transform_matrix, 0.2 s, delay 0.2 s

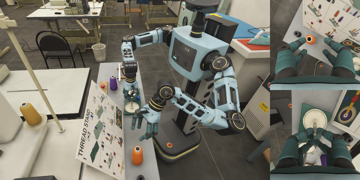R 454 -3 97, 0 0 -100, 100 -9 0, 7, tips 19 -11 131, 19 12 131, -19 5 130, -19 -6 130. L 542 301 191, 47 6 -88, 13 -99 0, 46, tips 19 31 131, 19 -31 131, -19 -31 131, -19 31 131. Base. Camera 725 631 754, -32 -68 -66, -91 42 1
right matrix: 0.094 0.996 -0.004 0.454 0.996 -0.094 -0.002 -0.003 -0.002 -0.003 -1.000 0.097; gripper: 0.007; thumb: 0.019 -0.011 0.131; index: 0.019 0.012 0.131; middle: -0.019 0.005 0.130; ring: -0.019 -0.006 0.130
left matrix: 0.874 0.132 0.468 0.542 0.117 -0.991 0.061 0.301 0.472 0.002 -0.881 0.191; gripper: 0.046; thumb: 0.019 0.031 0.131; index: 0.019 -0.031 0.131; middle: -0.019 -0.031 0.131; ring: -0.019 0.031 0.131
base: 0.000 0.000 0.000

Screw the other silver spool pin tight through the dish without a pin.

right matrix: 0.897 0.442 -0.009 0.439 0.442 -0.897 0.006 0.006 -0.005 -0.009 -1.000 0.098; gripper: 0.000; thumb: 0.018 0.002 0.125; index: 0.019 -0.008 0.121; middle: -0.019 -0.013 0.121; ring: -0.019 0.011 0.121
left matrix: 0.874 0.132 0.468 0.542 0.117 -0.991 0.062 0.301 0.472 0.001 -0.881 0.191
